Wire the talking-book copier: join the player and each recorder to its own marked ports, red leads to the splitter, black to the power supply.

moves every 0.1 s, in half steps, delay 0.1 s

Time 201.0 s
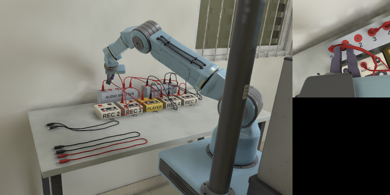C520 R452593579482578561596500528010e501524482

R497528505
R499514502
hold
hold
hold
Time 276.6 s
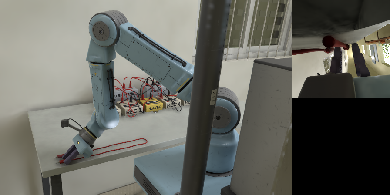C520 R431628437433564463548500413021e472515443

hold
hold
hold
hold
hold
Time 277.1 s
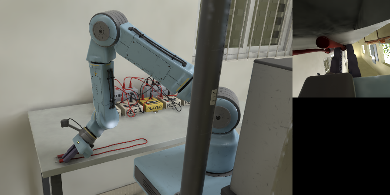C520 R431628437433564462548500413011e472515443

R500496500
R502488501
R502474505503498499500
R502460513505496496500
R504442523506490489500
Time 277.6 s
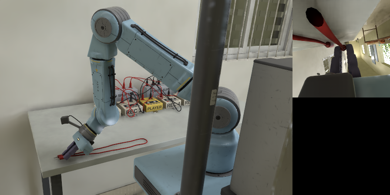C520 R431624438434565463549500413010e473513443

R506430535509484484500
R508428548513480480500e553434490
R509436555516476479500e541450484
R508442557519474478500e524466470
R509444567521474478500e507480454
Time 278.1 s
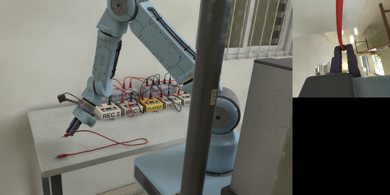C520 R433607449452578461564500423010e486497441

R511444575525472475500e495492454
R513446585528468474500e495498472
R514448595531466476500e496502491
R514456603533464477500
R512468607535464478500
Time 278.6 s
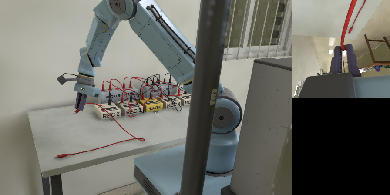C520 R438590474484596476585501447010e486494433

R512482611536466481500
R513494617538466484500
R513500619539464487500
R512502620539464487500
R510502619539464492500
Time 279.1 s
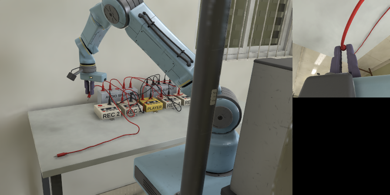C520 R441588503501600505597501474010e482500438

R508504618540464494500
R508506618540464497500
R506508613541466500500
R506520601540466502500
R501540585538466505500
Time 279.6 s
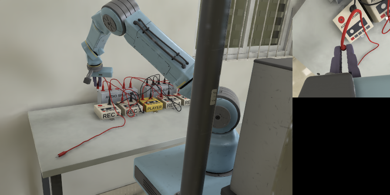C520 R444588534497591542600500506010e480506447

R497558560533470507500
R495572538528476506500
R496572520520482504500
R497566510512490502500
R499546502
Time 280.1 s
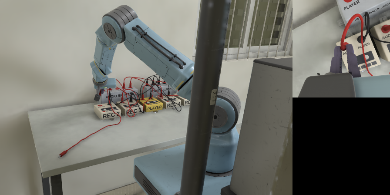C520 R443604547482577561596500528010e479513456

R500528500502498501500
R503514499
hold
hold
hold
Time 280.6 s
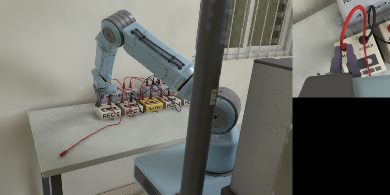C520 R443609547481576562596500530010e478516459

hold
R498502499
R498506499499500497500
R498510499500500496500
R498512499502500496500
R498512499
R500512500501500498500
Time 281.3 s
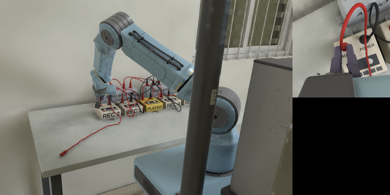C520 R443611547482576562596498530010e476518458

R500510500
R500510500
R500510500
R500514500
R500514500
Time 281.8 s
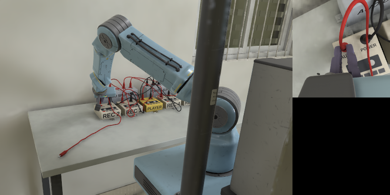C520 R443614547483576563595497530010e475521458

R500516500
R500516500
R500520500
R500522500
R500520500
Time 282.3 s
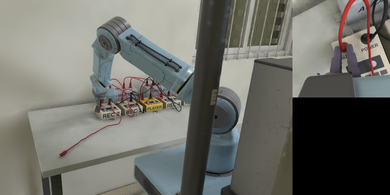C520 R443616547483576563595497530010e474522458

R500524500
R500528500
R499502502500500500500
R500502500496500498500
hold
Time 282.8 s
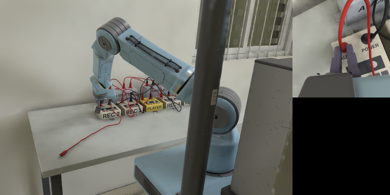C520 R443616547482575564596497529010e474522458

hold
R500502500500500500500
hold
R500502500500500500510
R501502498498500499500
hold
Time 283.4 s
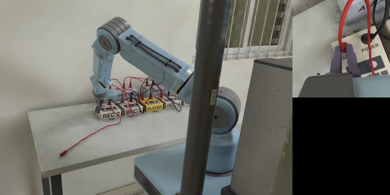C520 R443616547483576563595497530012e474522459

R500500500
hold
R499496497
R499492493
R501478485497502501500
R504462480496502500500
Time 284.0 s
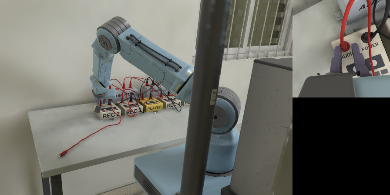C520 R443615546483576563595497530021e474522458

R507442474488506498500
R509430471478512495500
R507426467470516493500
R507428463461520492500e532456499
R504442452455524494500e539462517
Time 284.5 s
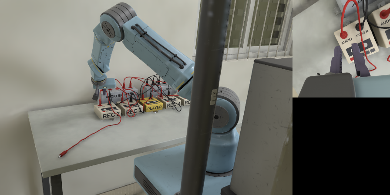C520 R444598538491587548598498521021e481508452

R502456437453526495500e532472517
R494478419450526495500e518486510
R489494407449526497500
R487502399450526500500
R487504395451524503500
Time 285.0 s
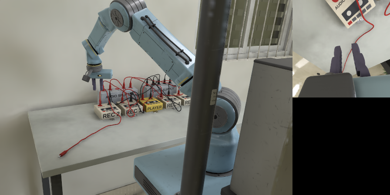C520 R444590520501599512600499499021e485504454

R487504395450524504500
R486504397449524506500
R483504397449524511500
R482502396449526513500
R482500399453526515500
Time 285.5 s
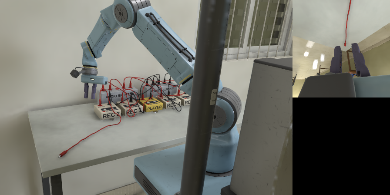C520 R439591490490592463597500475021e489500456

R482500396453526515500
R485498407456522517500
R487498420462520516500
R490500440470516513500
R491500458479510509500
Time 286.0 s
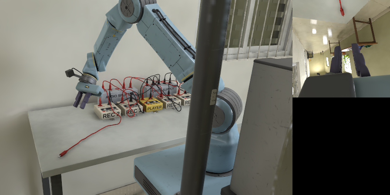C520 R435591467469572438590500456021e492498457

R495500477488506505500
hold
hold
R500504500
R497516494500498500500
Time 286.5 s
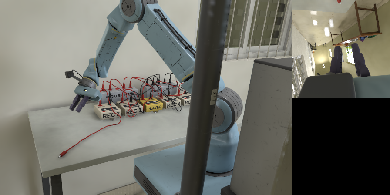C520 R434591461463564433588500452021e493498458

R493530487500496500500
R485556478500494500500
R481578469500490500500
R476594464500488500500e445566504
R477596462502488501500e445570500
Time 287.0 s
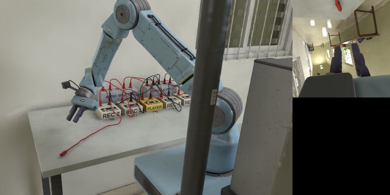C520 R431603457466564431590500456021e486506460

R482590467502492501500e454566500
R485578473500494500500
R492558482
R495542488
R498524495
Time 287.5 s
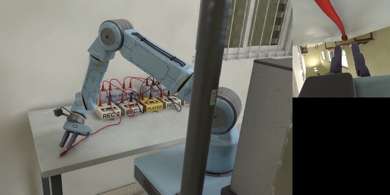C520 R426625449471564428593500463021e475523460

R499512497
R500504500
hold
hold
R500500500500498500480
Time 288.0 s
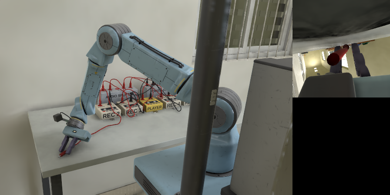C520 R426628448471564429593500463021e474525461

hold
hold
hold
hold
hold
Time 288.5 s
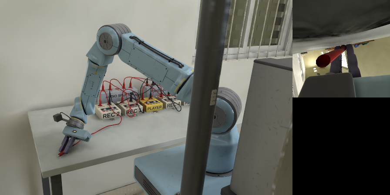C520 R426628448472564428593500464010e474525461

R500498500
R500492500
R501482503
R503464511505500498500
R506444522508498498500
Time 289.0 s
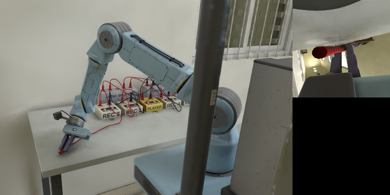C520 R426626449472564429593500463010e474524460

R511426538515492494500
R516416554523488492500
R521412573530486491500
R525414587535484490500
R527422597538484489500
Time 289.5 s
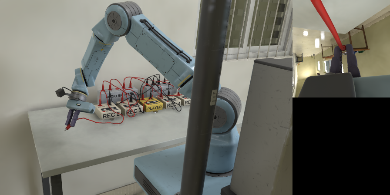C520 R431605463482579441596501472010e482508455

R527430601537484491500
R531442610539482492500
R532456616540482494500
R532472620540482494500e503498506
R533484627541482495500e498506512
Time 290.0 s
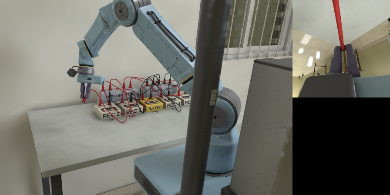C520 R440588495497597475599500489010e488500453

R532496629540484497500e498512520
R534502633541484500500e501516528
R533504635540482502500e502516530
R533502632540482502500
R531502631539484503500
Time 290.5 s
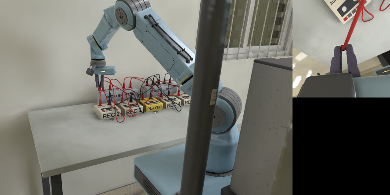C520 R449587527500600508600500504010e488503459

R532502634541484504500
R533500632540482506500
R531500631542482507500
R529502630541484509500
R526510624538484510500
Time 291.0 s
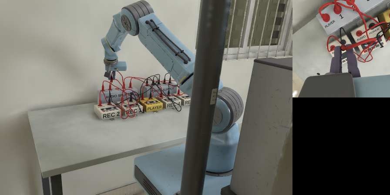C520 R458587565491589546598500521010e493509473

R519520606532486508500
R515532586526488507500
R506540556518492505500
R501542532511496504500
R498536512
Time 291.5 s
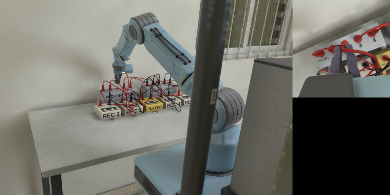C520 R462593584482577561596499530010e498517484

R500522504
hold
R500504500
hold
hold
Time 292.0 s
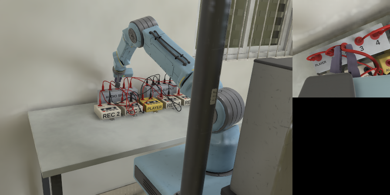C520 R461597585481576562595499530010e498520486

hold
R499482502
R498464504
R496452507
R494458511
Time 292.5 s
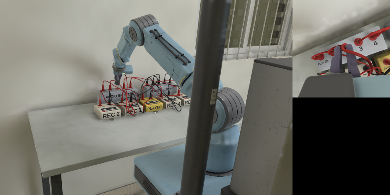C520 R461592586481576562595500530010e498519486

R493484512
R494516511
R497544505
R500550500
R502542496
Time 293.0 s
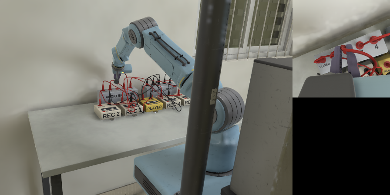C520 R460595588481576562595499530010e497522487

R503532495
R505518491
R507506488
R504500493
R502500496499500502500
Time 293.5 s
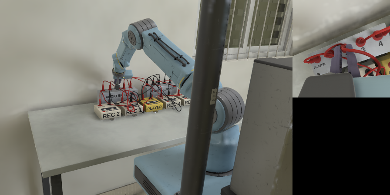C520 R461599586481576562595499530010e497522487

R500502500
hold
hold
R500494500
R500486500
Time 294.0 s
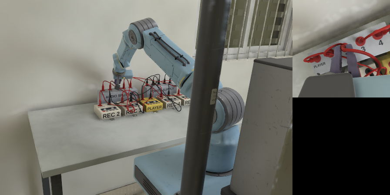C520 R461600586480576562595500530010e498522487

R500478496
R498476492
R498476492
R498480495501500498500
R500490496
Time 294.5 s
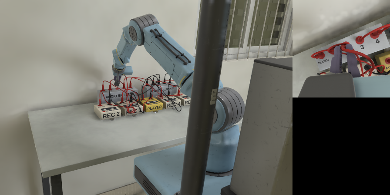C520 R461593584481576562595500530010e498518485

hold
R500500500
hold
hold
R499508502
R501518503
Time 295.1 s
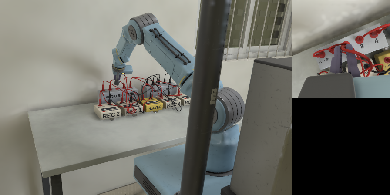C520 R461593584481576562595500530010e498518484

R502524505
R501522507
R501518507499498502500
R502514505
R503508504
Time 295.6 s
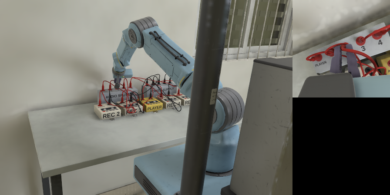C520 R461598585480576561595500531010e498521487

hold
hold
hold
R500502500501500498500
R500506500501500494500
R498510499501500494500
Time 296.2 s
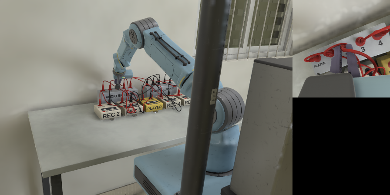C520 R461599586481576562595499531010e497522487

R498510499
R502510501
R502510501
R502512501
R500514500
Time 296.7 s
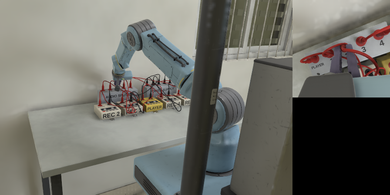C520 R461601586482576562595497531010e496523487

R500518500
R502522501
R502520501
R502524501
R502526501
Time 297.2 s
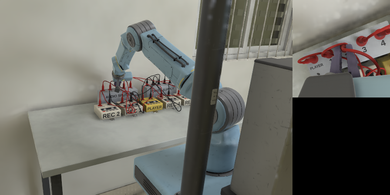C520 R461603586482576563595497531010e496524487

R502530501
R502534501
R502538501
R502534501
R502502501496500498500
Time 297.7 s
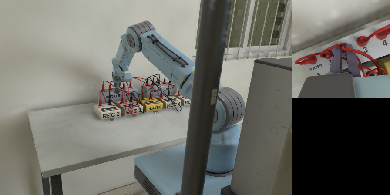C520 R461604586481575564595497531010e495525488

hold
hold
hold
hold
hold
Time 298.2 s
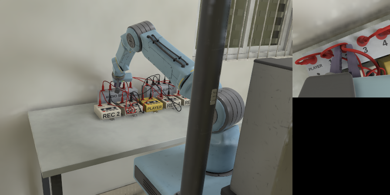C520 R461604586482576563595497531010e496525488

R502502501498502499520
hold
hold
hold
hold
hold
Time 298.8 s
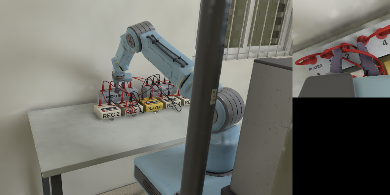C520 R461604586482576562595497531030e495525488

R501500498
R503496495
R504484489
R505466478498500499500
R509448464494498499500
R515434451489496496500
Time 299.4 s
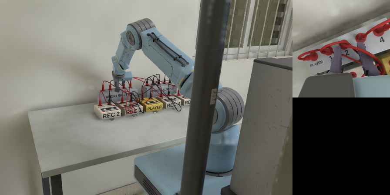C520 R462599582483577561595497531031e497518484

R526426441485494494500
R532422429479492493500
R540424419474490493500
R545430413471490491500
R548434408472488489500
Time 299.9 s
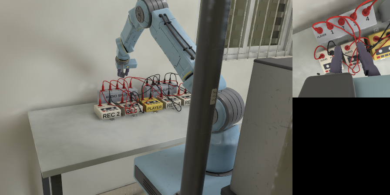C520 R469582566483586548593498536031e506500475

R548434408472488489500
R546438416474490490500
R540446426476490489500
R531462444482492490500
R521472461488494493500
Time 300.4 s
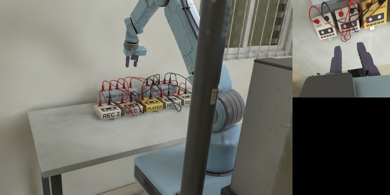C520 R482564541489597523589499546031e520482461

R512484479
R505494491
R501500498498500499500
hold
hold
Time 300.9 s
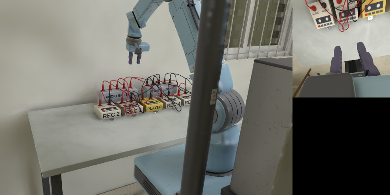C520 R484561537491598519588499548031e521481459

hold
hold
hold
hold
hold
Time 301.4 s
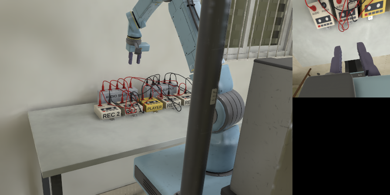C520 R484561537491598519588499548031e521481459

hold
hold
hold
hold
hold
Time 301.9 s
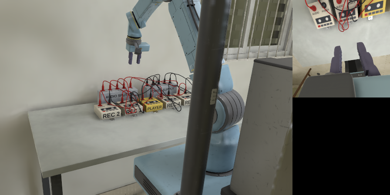C520 R484561537491598519588499548031e521481459

done
